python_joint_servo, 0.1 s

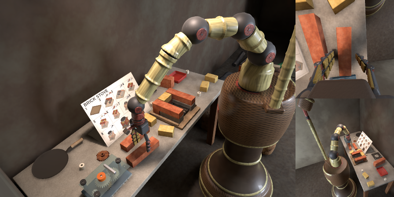R joints -31 43 30 68 0 39 154, 614 346 77, 0 -1 -100, -84 54 0, 78. Torso joints 253. Base. Camera 356 1072 949, 21 -78 -59, -98 -20 -9
arm.servo_j([-0.534, 0.759, 0.517, 1.179, -0.003, 0.687, 2.681])
arm.gripper.move(0.078)
torso.move(0.253)
base.move(0.000, 0.000, 0.000)

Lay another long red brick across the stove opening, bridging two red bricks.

arm.servo_j([-0.535, 0.800, 0.525, 1.157, -0.003, 0.658, 2.685])
